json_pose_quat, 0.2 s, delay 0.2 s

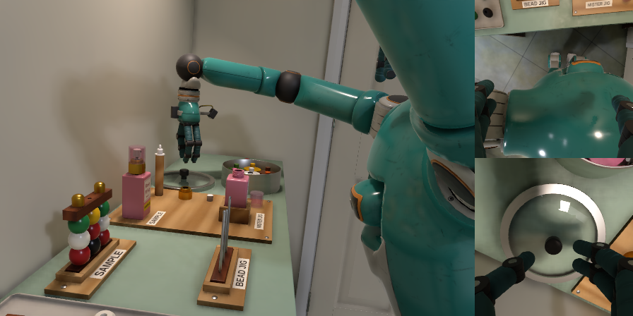R 605 -234 940, -1 1 -100, -67 75 1, 42, tips 0 -30 145, 12 29 146, -12 29 146. L 175 96 1183, -1 1 -100, 0 -100 -1, 126, tips 0 75 145, 12 -74 147, -12 -74 147. Base. Camera 263 627 1154, 22 -95 -22, -97 -24 8
{"right": {"position": [0.605, -0.234, 0.940], "rotation": [0.002, 0.357, -0.934, -0.007], "gripper": 0.042, "thumb": [0.000, -0.030, 0.145], "index": [0.012, 0.029, 0.146], "middle": [-0.012, 0.029, 0.146]}, "left": {"position": [0.175, 0.096, 1.183], "rotation": [0.004, -1.000, -0.001, 0.004], "gripper": 0.126, "thumb": [0.000, 0.075, 0.145], "index": [0.012, -0.074, 0.147], "middle": [-0.012, -0.074, 0.147]}, "base": [0.000, 0.000, 0.000]}

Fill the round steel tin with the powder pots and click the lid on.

{"right": {"position": [0.610, -0.233, 0.933], "rotation": [-0.002, 0.353, -0.936, -0.006]}, "left": {"position": [0.174, 0.095, 1.183]}}
